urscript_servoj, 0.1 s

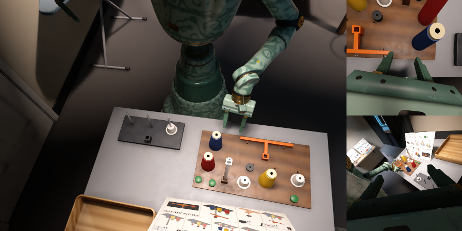R joints 60 47 -37 119 -92 74 -30, 401 -72 516, 7 91 -40, 96 -18 -23, 110. L joints -32 21 12 122 32 -73 -136, 279 395 76, 46 16 -87, 32 -95 0, 53. Torso joints 463. Base. Camera 719 589 1020, -31 -38 -87, -64 76 -10
servoj([1.0439, 0.8120, -0.6464, 2.0787, -1.6026, 1.2888, -0.5215]) # right
rq_move(0) # right
servoj([-0.5589, 0.3588, 0.2013, 2.1262, 0.5605, -1.2689, -2.3811]) # left
rq_move(131) # left
set_torso([0.463])
set_base([0.000, 0.000, 0.0000])

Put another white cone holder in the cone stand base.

servoj([1.0443, 0.8115, -0.6473, 2.0784, -1.6035, 1.2889, -0.5211]) # right
servoj([-0.5820, 0.4128, 0.3132, 2.0589, 0.6414, -1.2334, -2.3758]) # left
rq_move(128) # left
set_base([0.000, 0.000, -0.0002])
